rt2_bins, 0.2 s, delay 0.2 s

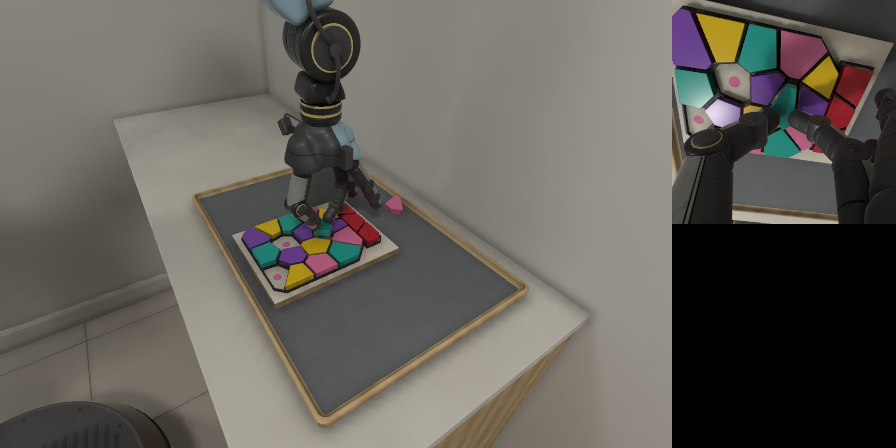R 717 3 74, 0 0 -100, 97 23 0, 7, tips 0 -16 176, 30 99 175, 0 14 178, -30 105 172. Camera 509 -448 444, 37 70 -62, 89 -45 2

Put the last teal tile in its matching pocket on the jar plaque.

0 128 128 122 128 128 128 255 128 127 128 128 128 128 128 131 129 128 128 128
